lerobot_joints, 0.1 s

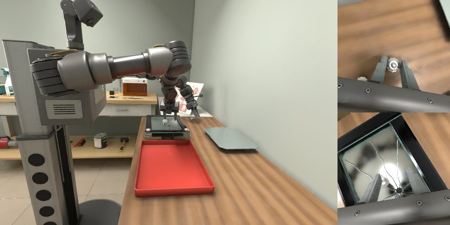R joints 102 -1 -112 94 -40 -3 -61, 513 131 77, 17 48 -86, 93 -37 -2, 54. L joints 94 28 -113 63 -43 11 -83, 745 238 46, 40 -30 -87, -60 -80 1, 29. Torso joints 670. Base. Camera 293 -803 366, 21 94 -26, 98 -21 4
{"right_j1.pos": 102.4, "right_j2.pos": -1.4, "right_j3.pos": -111.5, "right_j4.pos": 94.2, "right_j5.pos": -39.8, "right_j6.pos": -3.0, "right_j7.pos": -60.7, "right_grip.pos": 49, "left_j1.pos": 94.4, "left_j2.pos": 27.6, "left_j3.pos": -112.7, "left_j4.pos": 63.3, "left_j5.pos": -42.6, "left_j6.pos": 11.3, "left_j7.pos": -83.3, "left_grip.pos": 26, "t1.pos": 670.0, "forward.pos": 0.0, "left.pos": 0.0, "turn_left.pos": 0.0}

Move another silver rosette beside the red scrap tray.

{"right_j1.pos": 101.7, "right_j2.pos": -2.4, "right_j3.pos": -112.5, "right_j4.pos": 93.5, "right_j5.pos": -40.1, "right_j6.pos": -3.9, "right_j7.pos": -61.1, "right_grip.pos": 50, "left_j1.pos": 91.7, "left_j2.pos": 26.8, "left_j3.pos": -113.1, "left_j4.pos": 61.1, "left_j5.pos": -40.3, "left_j6.pos": 10.7, "left_j7.pos": -84.3, "left_grip.pos": 0, "t1.pos": 669.3, "forward.pos": 0.0, "left.pos": 0.0, "turn_left.pos": 0.0}
